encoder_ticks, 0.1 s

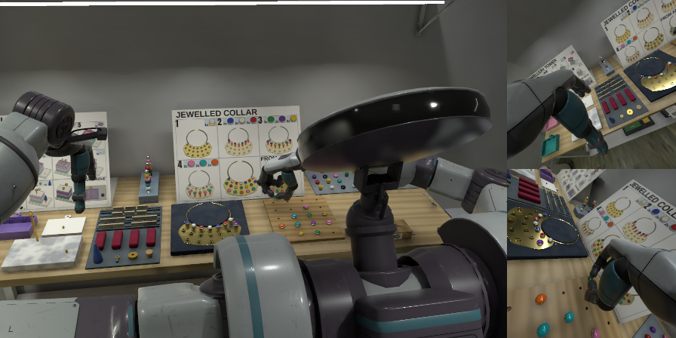R joints 111 38 -75 98 72 -57 12, 818 -13 52, 4 5 -100, 67 74 7, 0, tips 24 42 134, 28 70 136, 9 54 82. L joints 97 94 -40 120 85 -74 29, 603 495 252, 0 0 -100, -100 0 0, 119, tips 21 14 152, 30 -130 154, 6 -130 154. Torso joints 284. Base. Camera -352 283 795, 87 -17 -47, -18 -98 2
3313,2480,1192,3166,2862,1401,2187,0,24,42,134,28,70,136,9,54,82,3152,3117,1587,3418,3012,1204,2378,119,21,14,152,30,-130,154,6,-130,154,284,0,0,2048

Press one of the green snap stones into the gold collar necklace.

3316,2447,1178,3213,2805,1384,2278,0,25,50,130,29,62,131,9,55,79,3151,3117,1586,3418,3012,1206,2379,119,21,14,152,30,-130,154,6,-130,154,285,0,0,2048
